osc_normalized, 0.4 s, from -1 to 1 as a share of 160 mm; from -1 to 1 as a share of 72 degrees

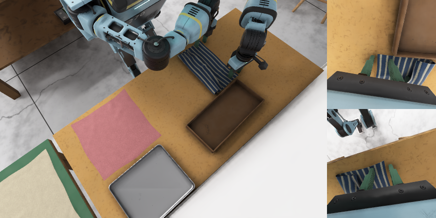R 344 149 13, 1 -3 -100, 8 100 -3, 40. L 574 142 13, -1 -2 -100, -8 -100 2, 40. Base. Camera 783 -406 796, -33 22 -92, 63 77 -4

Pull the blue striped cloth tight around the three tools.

[-0.005, -0.028, 0.000, 0.002, -0.001, -0.001, 0.63, -0.001, -0.021, -0.004, -0.003, -0.003, 0.001, 0.64, 0.000, 0.000, 0.000]
